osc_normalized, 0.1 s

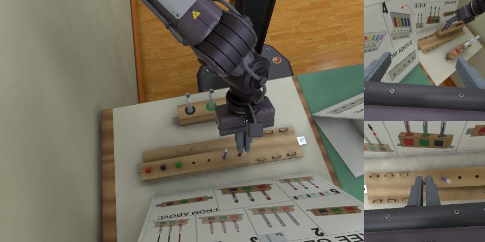R 564 -189 858, 37 2 -93, 7 -100 0, 5. L 401 180 999, 55 -66 -51, -59 -74 33, 110. Base. Camera 740 -288 1426, -41 -6 -91, 9 99 -11

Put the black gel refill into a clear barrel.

[0.000, -0.001, 0.070, 0.002, 0.003, 0.000, 1.00, 0.000, 0.000, 0.000, 0.000, 0.000, 0.000, -1.00, 0.000, 0.000, 0.000]
